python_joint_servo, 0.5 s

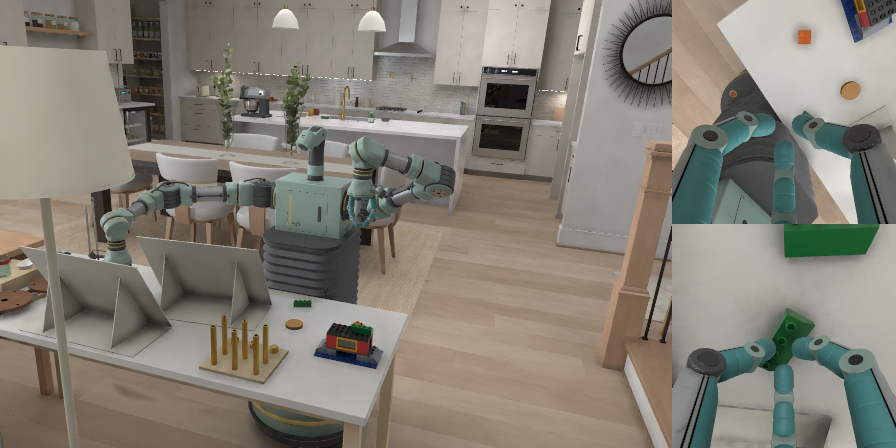R joints 93 61 -105 64 -112 95 -13, 520 -545 39, 0 0 -100, -97 24 0, 18, tips 0 -17 147, 15 8 147, -15 8 147. L joints 136 56 -95 118 -101 135 18, 328 270 344, 0 1 -100, 100 2 0, 18, tips 0 17 146, 15 -9 146, -15 -9 147. Torso joints 205. Base. Camera 1900 680 833, -91 -29 -29, -31 95 5
right.servo_j([1.624, 1.068, -1.828, 1.113, -1.957, 1.665, -0.226])
right.gripper.move(0.018)
right.move_thumb(0.000, -0.017, 0.147)
right.move_index(0.015, 0.008, 0.147)
right.move_middle(-0.015, 0.008, 0.147)
left.servo_j([2.382, 0.972, -1.659, 2.063, -1.765, 2.359, 0.308])
left.gripper.move(0.018)
left.move_thumb(0.000, 0.017, 0.146)
left.move_index(0.015, -0.009, 0.146)
left.move_middle(-0.015, -0.009, 0.147)
torso.move(0.205)
base.move(0.000, 0.000, 0.000)

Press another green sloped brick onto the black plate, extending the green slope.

right.servo_j([1.615, 1.070, -1.826, 1.115, -1.955, 1.654, -0.221])
right.gripper.move(0.007)
right.move_thumb(0.000, -0.012, 0.147)
right.move_index(0.010, 0.006, 0.147)
right.move_middle(-0.010, 0.005, 0.147)
left.move_index(0.014, -0.009, 0.146)
left.move_middle(-0.015, -0.008, 0.147)
